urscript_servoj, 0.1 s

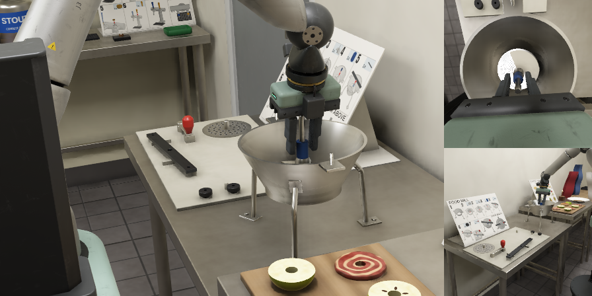R joints 55 29 -31 106 35 52 -107, 180 -483 962, 21 0 -98, 2 -100 0, 31. Torso joints 522. Base. Camera -955 -29 1434, 90 -24 -36, -29 -96 -7
servoj([0.9545, 0.5138, -0.5435, 1.8569, 0.6087, 0.9045, -1.8595])
rq_move(182)
set_torso([0.522])
set_base([0.000, 0.000, 0.0000])

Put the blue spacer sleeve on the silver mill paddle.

servoj([0.9544, 0.5145, -0.5431, 1.8575, 0.6090, 0.9027, -1.8594])
rq_move(140)
